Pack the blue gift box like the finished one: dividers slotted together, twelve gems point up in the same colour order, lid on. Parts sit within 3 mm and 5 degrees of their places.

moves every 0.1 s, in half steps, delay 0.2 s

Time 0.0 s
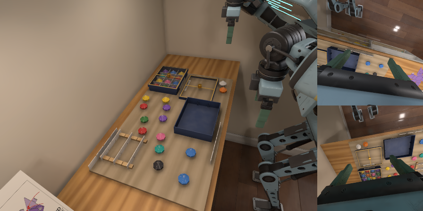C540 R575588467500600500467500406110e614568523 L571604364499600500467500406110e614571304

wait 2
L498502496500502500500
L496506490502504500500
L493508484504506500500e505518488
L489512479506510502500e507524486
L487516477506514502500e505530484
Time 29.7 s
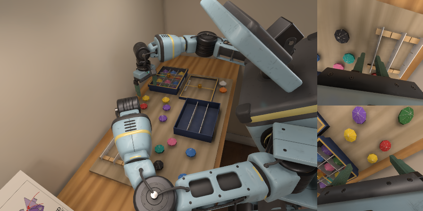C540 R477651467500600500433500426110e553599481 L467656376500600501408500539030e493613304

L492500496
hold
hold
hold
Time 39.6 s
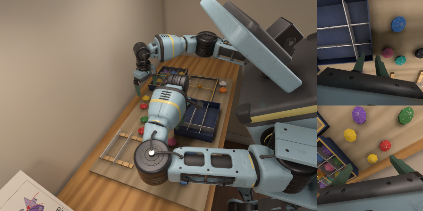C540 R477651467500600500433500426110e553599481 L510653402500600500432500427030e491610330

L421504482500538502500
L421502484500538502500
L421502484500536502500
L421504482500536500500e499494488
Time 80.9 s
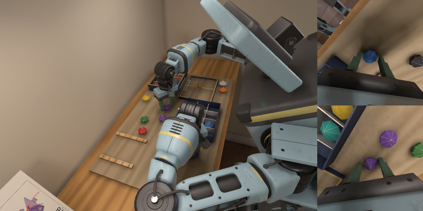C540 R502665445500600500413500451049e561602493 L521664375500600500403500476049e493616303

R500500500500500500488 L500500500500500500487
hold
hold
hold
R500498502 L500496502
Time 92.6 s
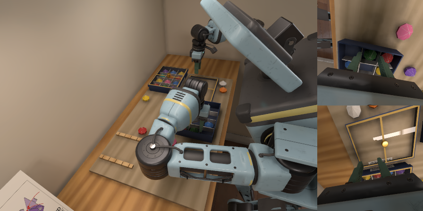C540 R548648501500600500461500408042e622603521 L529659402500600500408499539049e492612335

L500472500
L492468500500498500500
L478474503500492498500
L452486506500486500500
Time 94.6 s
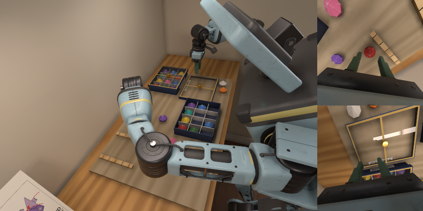C540 R548648501500600500461500408042e622603521 L471656408500600500402500481049e492609335

hold
L500508500
L500518500
L500530500
L500534500
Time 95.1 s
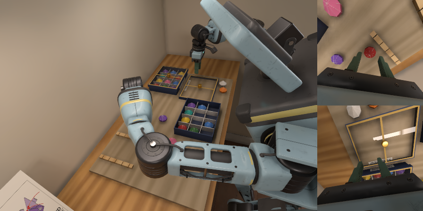C540 R549648501500600500461500408042e622603521 L471657408500600500402500481049e492609334

L502528500
L502518502
L500508500500502500500
L500502500
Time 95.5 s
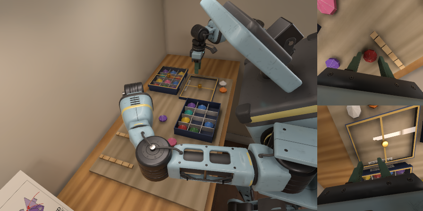C540 R548648501500600500461500408042e622603521 L471663408500600500402500481049e492613334

hold
hold
R500500500500500500507 L500500500500500500488
hold
hold
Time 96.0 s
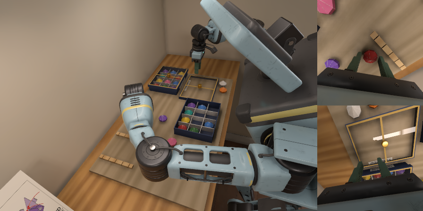C540 R548648501500600500461500408042e622603521 L471664408500600500402500482049e492613334

hold
R490502496 L502488500500498500500
R473502489500502500500 L508468502500496500500
R451504480500506500500 L526448505500490500500
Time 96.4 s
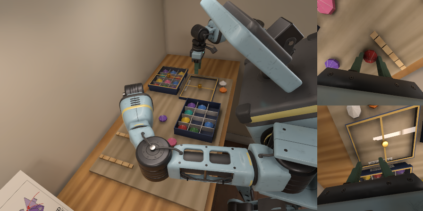C540 R548648500500600500461500408049e621603521 L471663408500600500402500481038e492613334

R428508469500508500500 L555436509500480500500
R412510464500508500500e409484482 L579444514500472500500e502468504
R408510462500510500500 L595462515500466498497e502474508
R406510463500510500500 L603482517500464498496e503490512
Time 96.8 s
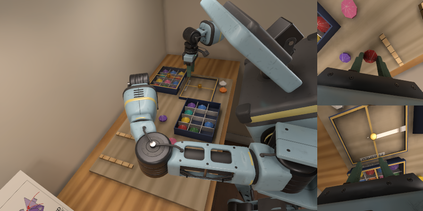C540 R536649495500600500457500410049e611601520 L480652410499600500404499471038e492609334

R408512462500510500500 L605496517500462498508e503498518
R408512462500510502500 L607502517500462498500e505498526
R408510462500510502500 L607504519500462500500e508494532
R408510462500510502500 L605504519500462498500
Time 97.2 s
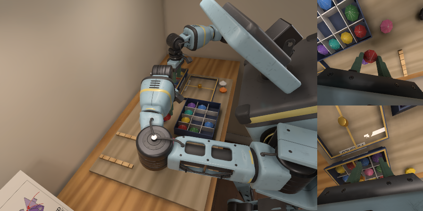C540 R515652487501600500450500413049e590600514 L502648414500600500416500445038e492605337

R408514462500510502500 L607508517500462498500
R408512462500510502500 L605506517500462498500
R408510462500510500500 L603506517500462500500
R412508466500510500500 L599504517500462500500
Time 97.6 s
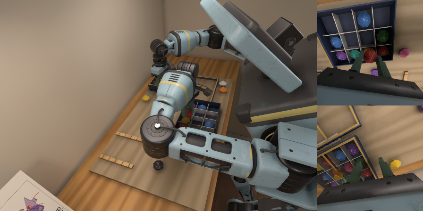C540 R494654479500600500443500418049e571600502 L526650418500600500435500424038e495604346

R422510470500508502500 L591504514500466498500e525490553
R439508477500506502500 L571504511500474498500e524488545
R461504486 L548502508500482500500
R480502495502502502500 L524502505500490500500
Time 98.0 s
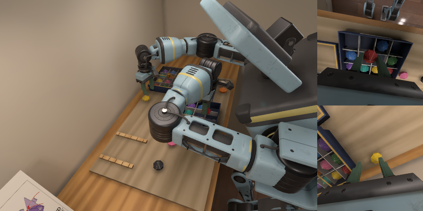C540 R476657471501600499438500422049e554602484 L547651421500600500457500410038e500603359

R492500498 L508500502
R498500500 L502500500
L500500500
hold
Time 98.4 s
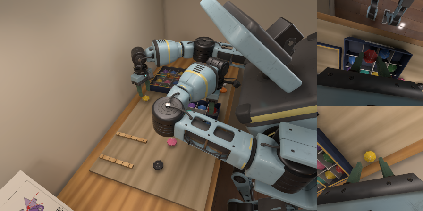C540 R472657470500600500437500423049e549604476 L552651422500600500463500407038e502602363

hold
R500508500 L498510500
R498518500 L498520500500502500500
R498530500 L500530498
R498536500 L500532500
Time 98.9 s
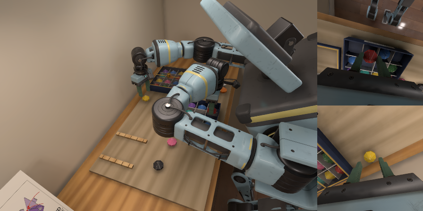C540 R472658470500600500437500423049e549604476 L551653422500600500463500407038e502602363

R500530500 L500524500
R500518500 L500514500
R500508500 L500506500
hold
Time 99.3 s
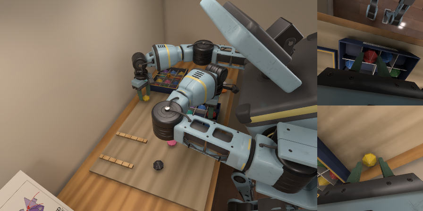C540 R472665470500600500437500423049e549607476 L551658422500600500462500407038e502606363

hold
R500500500500500500487 L500500500500500500511
hold
hold
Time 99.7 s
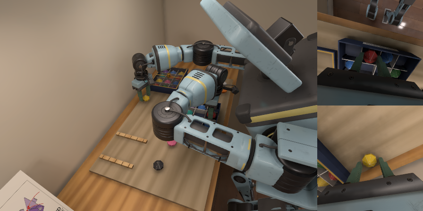C540 R472665470500600500437500423048e549608476 L551659422500600500462500407038e502606363

hold
R500498502 L500496500
R504482502 L500478500
R512460503 L498456498
R531442513500496500500 L483440485
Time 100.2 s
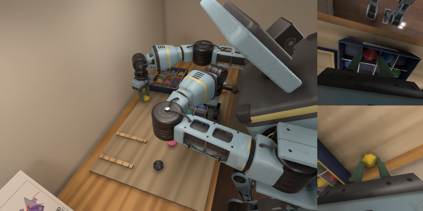C540 R472665470500600500437500423038e549608476 L551659422500600500462500407049e502606363

R551432522500494500500 L466434468
R565432527500494500500 L447452447
R571440529498492498500 L433476431
R578452532498490498500e567470567 L424492426e465502398
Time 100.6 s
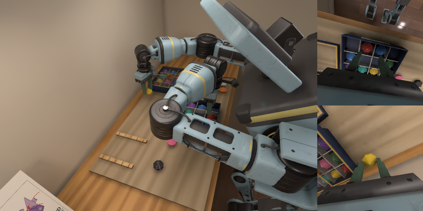C540 R479653473500600500438500421038e555601485 L548646419500600500462500407049e500600359

R584466534500490498500 L422500424
R590482538500490498500 L424504424
R592494538500490500500 L424506424
R592502538500490500500 L422506424500502500500
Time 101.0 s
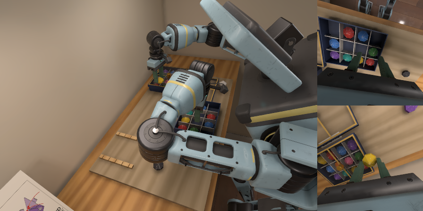C540 R498642480500600500445500417038e574595504 L530643400500600500462500407049e492602331

R592506538500490498500 L424506426
R592506540500490498500 L424504426
R594508539500490498500e590508536 L422504424e517510405
R592508538500490498500 L422506424e522508411
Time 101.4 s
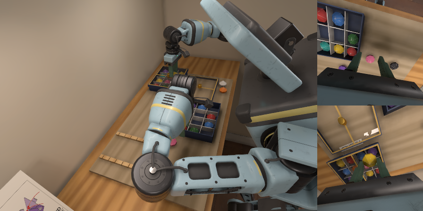C540 R518642489499600500451500413038e594597515 L513645383500600501461501408049e492606307

R590508536498490498500 L424506426e526506417
R580508534498492498500 L429504431
R567506529500494500500 L439504441
R549508520500494498500 L456506456
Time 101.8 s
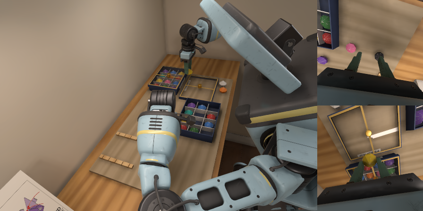C540 R536644496500600500457500410038e609599520 L498646368501600500461501408049e496608293

R529502513 L473500475
L487500489
R502500502
hold
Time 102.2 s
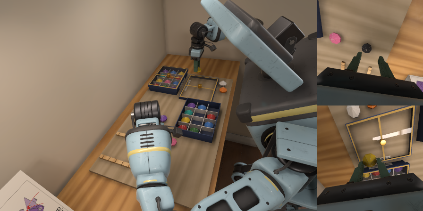C540 R548645501500600500461500408038e621601521 L488646358500600500461501408049e500609284

hold
hold
B499500500
B491497501
B478493502
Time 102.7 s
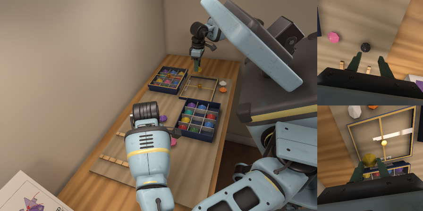C540 R548645501500600499461500408038e621601521 L487646358500600500461500408049e501609284

B468490502
B468491502
B478494501
hold
